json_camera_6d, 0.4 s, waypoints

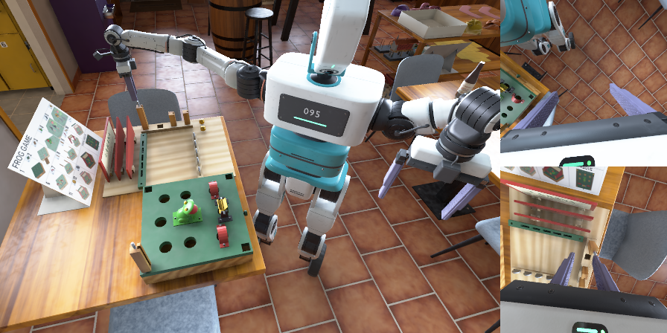R -520 -322 1243, -2 69 73, -30 -70 65, 45. L 383 84 648, -2 69 73, 91 32 -27, 128. Base. Camera 939, 2 -69 -73
{"right": {"position": [-0.520, -0.322, 1.243], "rotation": [-0.953, 0.208, -0.218, -0.301, -0.695, 0.652], "gripper": 0.045}, "left": {"position": [0.383, 0.084, 0.648], "rotation": [0.417, -0.654, 0.631, 0.909, 0.318, -0.270], "gripper": 0.128}, "base": [0.000, 0.000, 0.000]}

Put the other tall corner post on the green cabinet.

{"right": {"position": [-0.531, -0.328, 1.286], "rotation": [-0.973, 0.155, -0.171, -0.231, -0.714, 0.661], "gripper": 0.044}, "left": {"position": [0.383, 0.085, 0.649], "rotation": [0.417, -0.655, 0.631, 0.909, 0.318, -0.271], "gripper": 0.128}, "base": [0.000, 0.000, 0.000]}
